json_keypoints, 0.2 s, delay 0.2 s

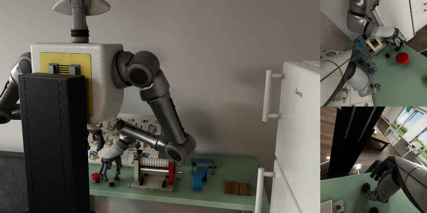R 292 30 45, -4 1 -100, -83 55 4, 39, tips 14 23 134, 25 78 135, 7 78 136, -11 43 72. L 404 201 132, 0 0 -100, -20 98 0, 38, tips 14 -24 134, 26 -78 135, 7 -78 136, -11 -44 72. Base. Camera -945 -721 707, 91 37 -21, 38 -93 1
{"right": {"points": [296.6, 28.2, 164.8, 316.6, 13.5, 43.7, 267.7, 46.1, 46.0], "thumb": [14.1, 23.2, 133.9], "index": [25.4, 78.1, 135.3], "middle": [6.7, 78.4, 135.5], "ring": [-10.8, 43.4, 71.7]}, "left": {"points": [403.2, 201.6, 251.8, 398.0, 229.5, 131.7, 409.3, 172.8, 131.9], "thumb": [14.2, -23.7, 133.7], "index": [25.7, -77.6, 135.1], "middle": [7.2, -77.9, 135.5], "ring": [-10.8, -43.8, 71.6]}, "base": [0.0, 0.0, 0.000]}

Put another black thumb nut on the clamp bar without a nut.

{"right": {"points": [295.4, 27.8, 153.8, 315.7, 13.7, 32.7, 267.1, 46.1, 34.9], "thumb": [13.9, 23.2, 133.9], "index": [25.4, 78.3, 135.3], "middle": [7.4, 78.5, 135.2], "ring": [-10.8, 42.7, 71.5]}, "left": {"points": [403.2, 200.9, 251.9, 398.0, 228.9, 131.8, 409.4, 172.1, 132.1], "thumb": [14.4, -23.0, 133.6], "ring": [-10.8, -43.8, 71.2]}}
